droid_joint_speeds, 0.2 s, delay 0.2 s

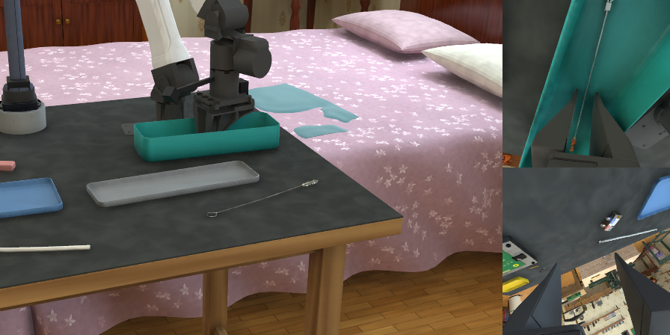R joints -29 -11 116 55 55 -31, 329 -358 133, 52 36 -77, -22 93 28, 75. L joints -33 -25 148 57 90 75, 196 340 16, 0 0 -100, -95 -31 0, 23. Camera 1692 -44 600, -88 28 -38, 29 96 4

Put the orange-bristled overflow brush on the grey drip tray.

[0.00, 0.00, 0.00, 0.00, 0.00, 0.00, 0.00, 0.00, 0.00, 0.00, 0.00, -0.01, 0.00, 0.78]
